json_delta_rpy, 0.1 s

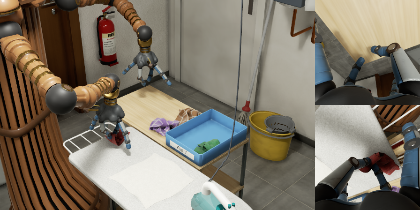R 433 -87 936, -6 -9 -99, 29 95 -10, 4, tips 0 1 175, 120 0 176, 1 24 175, -117 0 176. L 417 412 979, 0 0 -100, -15 -99 0, 34, tips 0 27 179, 146 0 157, 0 -27 179, -146 0 158. Base. Camera 1269 -1575 2124, -32 80 -52, 93 36 -2

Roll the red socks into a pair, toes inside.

{"right": {"position": {"x": 0.4, "y": 4.8, "z": 4.1}, "rotation": {"roll": -1.6, "pitch": 0.6, "yaw": 1.3}, "grip": 0.00, "index": {"index_x": 1.3, "index_y": 0.0, "index_z": -1.0}}, "left": {"grip": 0.18}}
